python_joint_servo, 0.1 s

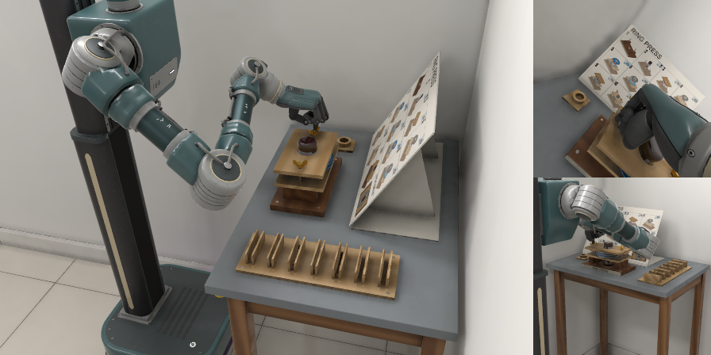R joints 55 13 -80 121 4 -95 72, 447 145 898, 31 9 -95, 91 28 32, 0, tips 21 43 81, 18 44 123, 6 43 75, -10 40 66, -22 39 60. Torso joints 653. Base. Camera 730 -985 1540, -29 77 -56, 95 32 -5
arm.servo_j([0.956, 0.223, -1.403, 2.119, 0.077, -1.659, 1.255])
arm.gripper.move(0.000)
arm.move_thumb(0.021, 0.043, 0.081)
arm.move_index(0.018, 0.044, 0.123)
arm.move_middle(0.006, 0.043, 0.075)
arm.move_ring(-0.010, 0.040, 0.066)
arm.move_little(-0.022, 0.039, 0.060)
torso.move(0.653)
base.move(0.000, 0.000, 0.000)

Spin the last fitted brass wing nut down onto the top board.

arm.servo_j([0.967, 0.264, -1.395, 2.122, 0.094, -1.623, 1.254])
arm.move_thumb(0.022, 0.044, 0.080)
arm.move_index(0.017, 0.050, 0.125)
arm.move_middle(0.006, 0.043, 0.074)
arm.move_little(-0.022, 0.039, 0.061)
